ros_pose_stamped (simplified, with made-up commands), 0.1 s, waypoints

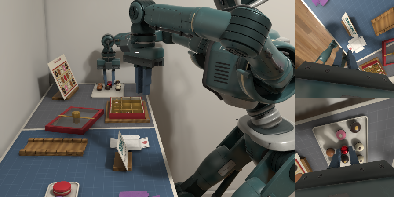R 413 -593 28, -2 -1 -100, -99 14 2, 25. L 410 163 205, -1 1 -100, 54 -84 -1, 16. Base. Camera 612 1070 467, -22 -93 -30, -97 23 2
right_pose: {position: {x: 0.4128, y: -0.5930, z: 0.0283}, orientation: {x: 0.655, y: -0.756, z: -0.002, w: 0.010}}
right_gripper: {position: 0.0248}
left_pose: {position: {x: 0.4103, y: 0.1632, z: 0.2051}, orientation: {x: -0.959, y: -0.283, z: 0.002, w: 0.004}}
left_gripper: {position: 0.0158}
base: {forward: 0.0000, left: 0.0000, turn_left: 0.000}

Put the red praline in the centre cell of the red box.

right_pose: {position: {x: 0.4125, y: -0.5823, z: 0.0443}, orientation: {x: 0.653, y: -0.757, z: 0.000, w: 0.006}}
right_gripper: {position: 0.0234}
left_pose: {position: {x: 0.4094, y: 0.1629, z: 0.2050}, orientation: {x: -0.959, y: -0.283, z: -0.002, w: 0.003}}
base: {forward: -0.0003, left: -0.0001, turn_left: -0.001}
